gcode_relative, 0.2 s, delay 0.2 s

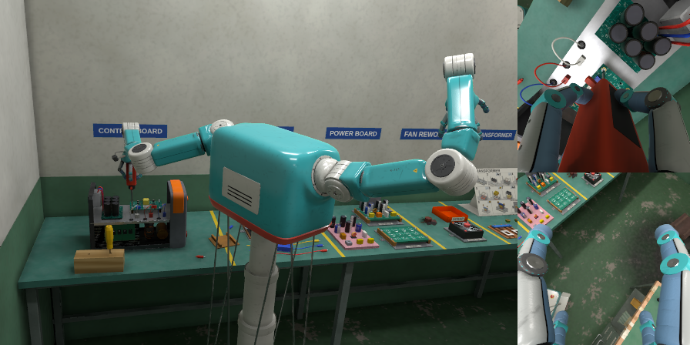R 329 -452 793, 67 9 -74, -31 -87 -38, 126, tips 0 -73 123, 72 0 123, 0 72 123, -72 0 123. L -168 722 331, -1 0 -100, -88 48 0, 35, tips 0 24 122, 24 0 122, 0 -25 122, -25 0 122. Base. Camera -954 -1001 1011, 63 70 -32, 76 -65 8

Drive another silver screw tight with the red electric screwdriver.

T2 G91 G1 X-0.1 Y-0.5 Z-5.8 A0.0 B0.0 C0.0 S20.0
